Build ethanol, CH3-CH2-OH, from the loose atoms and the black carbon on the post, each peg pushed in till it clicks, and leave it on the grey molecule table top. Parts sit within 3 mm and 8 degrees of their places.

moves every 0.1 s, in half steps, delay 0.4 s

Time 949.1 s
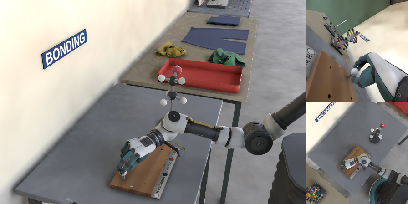C528 R480695479436572473462440430022t515528624i523566625m506565625r490541557l479540552e596671498

R501472498
R503464499r500502499l500501499
R511452511502502496500
R520444526504506491500
R529440545508512486500
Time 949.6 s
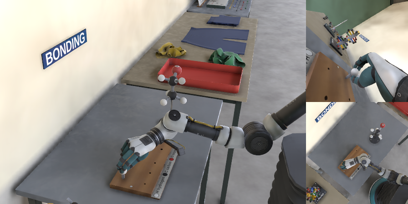C528 R480693479436572473462440430022t515528624i523566625m506565625r490541556l478541551e596671497

R535438562509520484500
R538438574507524483500t500511497i500495498
R539442577507526483500t500512497i500494498m500493498
R539444577506530485500t501514496
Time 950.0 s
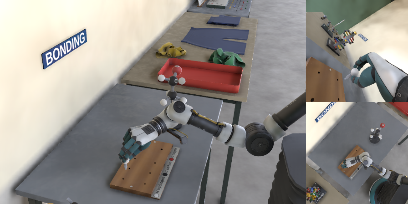C528 R483683483438575476458443430022t515528624i523566625m506565625r490543556l478542551e597672497

R539444579505532489500
R540446580504532491500m499492497
R541448578504534491500
R540446580503536493500
